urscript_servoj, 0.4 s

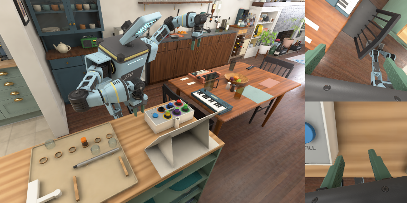R joints 101 60 -79 126 88 -95 77, 387 -260 119, 1 1 -100, -20 -98 -1, 46. L joints 3 129 31 87 127 -100 16, 425 440 389, 0 0 -100, 0 -100 0, 110. Torso joints 464. Base. Camera 899 -831 756, -47 66 -58, 81 59 1
servoj([1.7550, 1.0554, -1.3798, 2.2059, 1.5439, -1.6561, 1.3414]) # right
rq_move(149) # right
servoj([0.0460, 2.2492, 0.5355, 1.5136, 2.2206, -1.7413, 0.2843]) # left
rq_move(0) # left
set_torso([0.464])
set_base([0.000, 0.000, 0.0000])

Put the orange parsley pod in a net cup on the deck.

servoj([1.6861, 1.4034, -1.3503, 2.3032, 1.5422, -1.5954, 1.1100]) # right
set_base([0.000, 0.000, -0.0001])
